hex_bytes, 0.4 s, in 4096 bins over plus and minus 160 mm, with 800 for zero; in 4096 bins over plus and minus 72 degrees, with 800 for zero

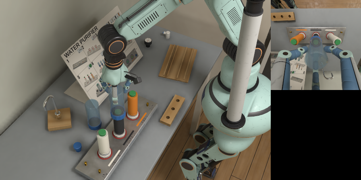R -72 902 782, 1 100 0, -87 1 -50, 51, tips 0 -33 146, 30 17 146, -29 16 146. Base. Camera 1189, 0 75 66, 100 0 0

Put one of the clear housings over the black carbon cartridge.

7F87F8A66800800800BE5800800800800800800800800800800800800
